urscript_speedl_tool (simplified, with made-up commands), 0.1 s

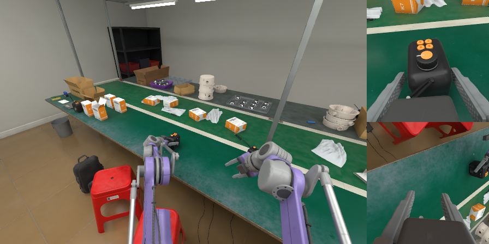R 211 524 469, -27 82 51, -47 -57 67, 46. L -83 704 908, 49 50 71, 82 0 -57, 80. Camera 769, 0 51 86, 100 0 0

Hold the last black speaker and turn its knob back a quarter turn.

right: speedl(in_tool([0.000, 0.000, 0.000, 0.00, 0.00, 0.00]), a=5)
right: rq_move(108)
left: speedl(in_tool([0.110, -0.002, -0.196, 0.00, 0.00, 0.00]), a=5)
left: rq_move(1)
